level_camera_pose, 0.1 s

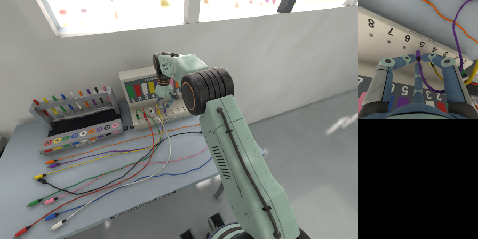R -81 538 608, -5 100 0, -96 -5 -26, 15, tips 0 -15 144, 14 9 145, -14 8 145. Base. Camera 631, 0 73 69, 100 0 0
R480635402495600500404495474015t500500500i500500500m500500500 B500500500

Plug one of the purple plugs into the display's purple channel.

R479634402499600500403499474023t500496502i502501502m497502502
